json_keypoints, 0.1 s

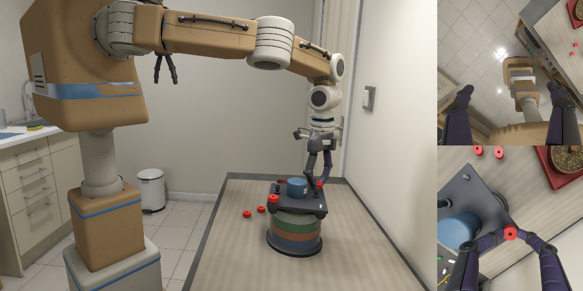R 425 -514 168, 0 0 -100, 100 -8 0, 17, tips 0 -17 145, 0 17 146. L 327 117 444, 0 0 -100, 0 -100 0, 126, tips 0 75 146, 0 -74 147. Base. Camera -247 -875 467, 63 73 -25, 76 -65 -2
{"right": {"points": [425.1, -514.5, 288.4, 406.8, -512.5, 168.4, 444.1, -515.6, 168.5], "thumb": [0.0, -17.0, 145.4], "index": [0.0, 17.0, 146.4]}, "left": {"points": [327.4, 116.7, 563.8, 327.1, 43.8, 443.7, 327.0, 189.9, 443.9], "thumb": [0.0, 74.6, 146.0], "index": [0.0, -74.0, 146.6]}, "base": [0.0, 0.0, 0.000]}

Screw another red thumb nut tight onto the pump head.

{"right": {"points": [425.3, -514.4, 288.5, 413.8, -513.0, 168.5, 437.7, -515.0, 168.5], "thumb": [0.0, -14.6, 144.4], "index": [0.0, 13.0, 144.9]}, "left": {"points": [327.5, 116.9, 563.8, 327.2, 43.9, 443.7, 327.1, 190.0, 443.8]}, "base": [-0.1, 0.0, 0.000]}
